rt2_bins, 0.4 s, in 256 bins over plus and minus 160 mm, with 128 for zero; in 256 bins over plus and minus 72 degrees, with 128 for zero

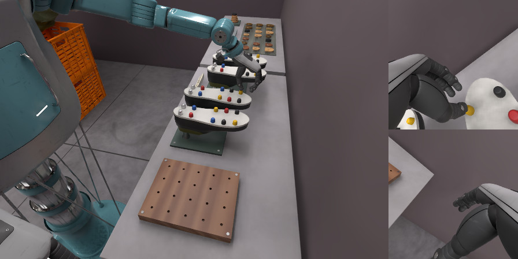R 404 -199 240, 0 0 -100, 100 0 0, 96, tips 15 -12 123, 21 106 124, 4 106 125. L 562 523 133, 1 -1 -100, -98 -20 0, 21, tips 16 -29 124, 24 -66 126, 6 -66 126. Base. Camera 627 -218 586, -26 68 -68, 94 34 -1

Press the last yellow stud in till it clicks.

0 128 128 128 128 128 128 0 128 128 128 128 128 128 128 128 128 125 114 163 128 129 127 192 128 128 128 128 128 128 128 128 128 128 128 128
